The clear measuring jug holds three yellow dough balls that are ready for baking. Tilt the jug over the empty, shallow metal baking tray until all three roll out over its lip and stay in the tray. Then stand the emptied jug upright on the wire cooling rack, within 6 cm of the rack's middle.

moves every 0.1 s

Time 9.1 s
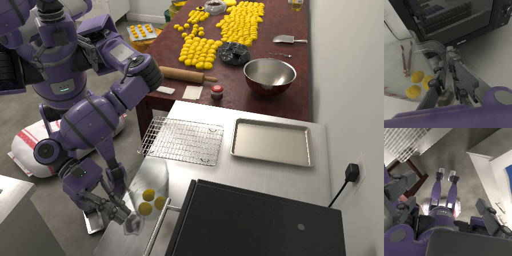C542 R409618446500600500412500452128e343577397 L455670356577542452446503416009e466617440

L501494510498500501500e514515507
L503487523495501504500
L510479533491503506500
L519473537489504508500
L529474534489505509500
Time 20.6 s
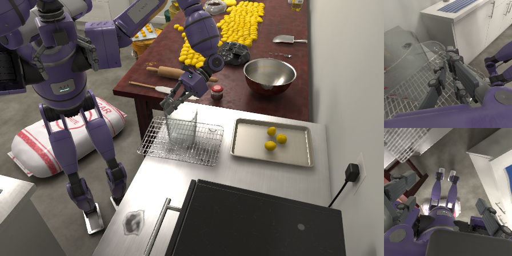C542 R409618446500600500412500452128e343577397 L480674470430542443438504578009e485585549

L500514502e506504491
L499509500e504502494
L500504500
hold
hold
hold
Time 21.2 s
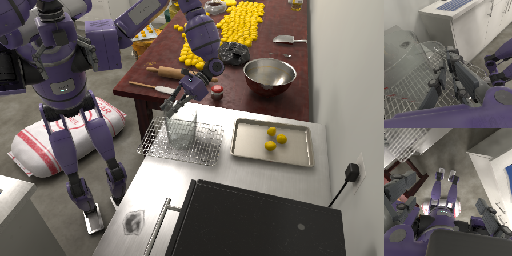C542 R409618446500600500412500452128e344577397 L480678471429542443439504579009e488587546

L500501500501499499524
hold
L501501500501500500500
hold
hold
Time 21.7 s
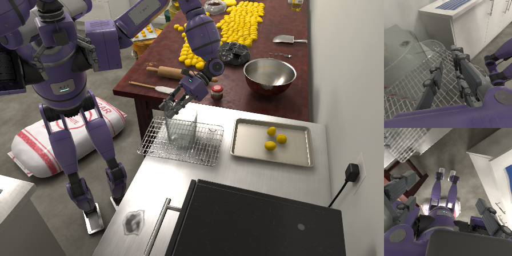C542 R409619446500600500412500452128e344577397 L480678471429542443439504579032e487587546

hold
hold
hold
L503498503
L509495507
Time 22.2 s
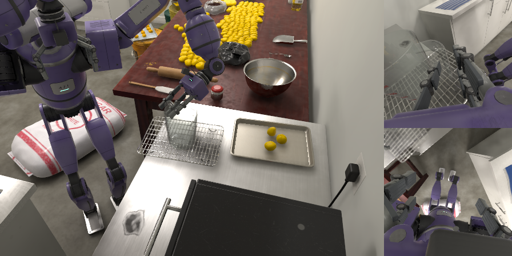C542 R409618446500600500412500452128e344577397 L481677472430543443439504579033e487586546

L518489514
L527483522
L532476526500500500540
L533469527500500500540
L528467523500500500540
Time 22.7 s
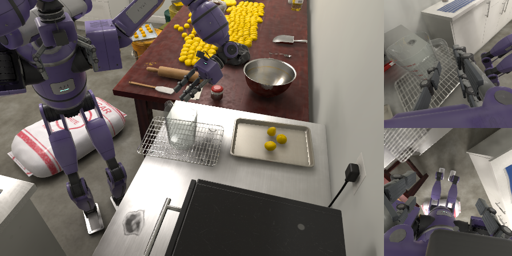C542 R409618446500600500412500452128e343577397 L496665484430543443438504579033e484581545

L521470517500500500540e494494503
L513480511500500501540
L506491505500500501540
L501499501500500500526
hold
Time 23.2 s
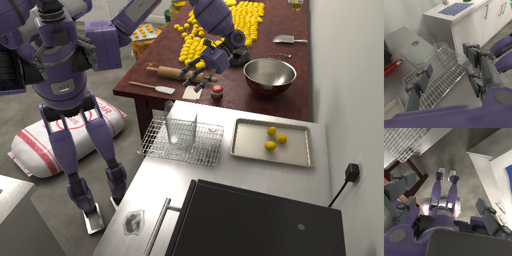C542 R409619446500600500412500452128e344577397 L501658488430543443438504579073e481579546

hold
hold
hold
hold
hold
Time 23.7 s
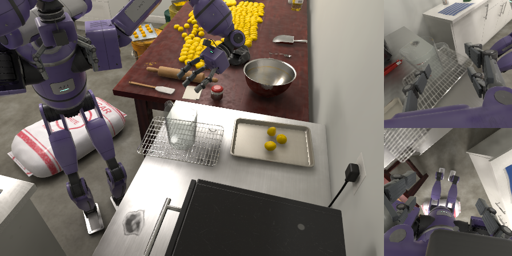C542 R409618446500600500412500452128e344577397 L501658488430543443438504579079e481579546

hold
hold
hold
hold
hold
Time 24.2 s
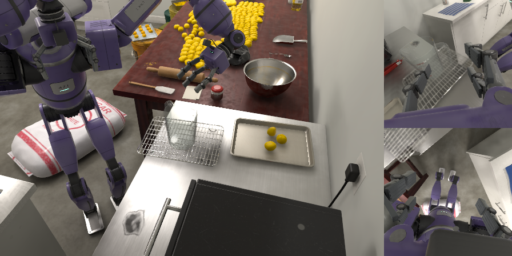C542 R409618446500600500412500452128e344577397 L501658488430543443438504579079e482579546

done
